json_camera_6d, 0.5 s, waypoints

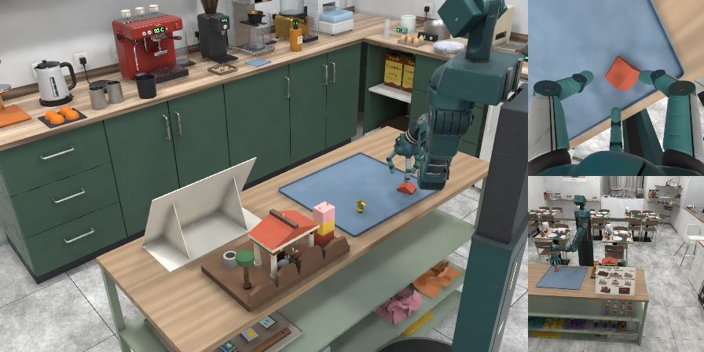R 561 -11 2078, 4 87 49, 84 24 -48, 76, tips 0 -46 153, 40 23 152, -40 23 152. Base. Camera 1111, -4 -87 -49
{"arm": {"position": [0.561, -0.011, 2.078], "rotation": [0.538, -0.432, 0.724, 0.842, 0.237, -0.484], "gripper": 0.076, "thumb": [0.000, -0.046, 0.153], "index": [0.040, 0.023, 0.152], "middle": [-0.040, 0.023, 0.152]}, "base": [0.000, 0.000, 0.000]}

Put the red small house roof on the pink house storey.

{"arm": {"position": [0.578, 0.003, 2.083], "rotation": [0.578, -0.421, 0.699, 0.815, 0.254, -0.521], "gripper": 0.077, "thumb": [0.000, -0.047, 0.153], "index": [0.041, 0.023, 0.152], "middle": [-0.041, 0.023, 0.152]}, "base": [0.000, 0.000, -0.001]}
